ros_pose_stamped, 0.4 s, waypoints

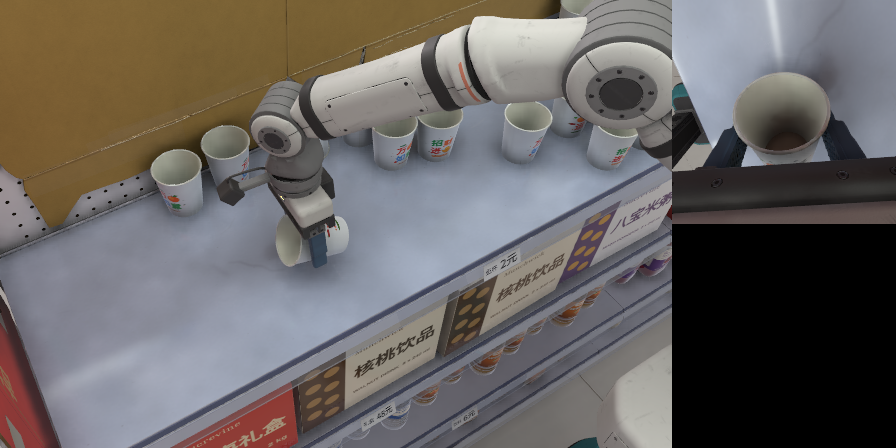R 546 403 61, -7 -5 -100, 100 -5 -7, 63. Camera 16 679 833, 54 -33 -78, -52 -85 0
pose: {position: {x: 0.5464, y: 0.4034, z: 0.0605}, orientation: {x: -0.724, y: -0.688, z: 0.042, w: 0.007}}
gripper: {position: 0.0625}

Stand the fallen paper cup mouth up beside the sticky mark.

pose: {position: {x: 0.5326, y: 0.4580, z: 0.0722}, orientation: {x: -0.658, y: -0.726, z: -0.089, w: 0.179}}
gripper: {position: 0.0620}
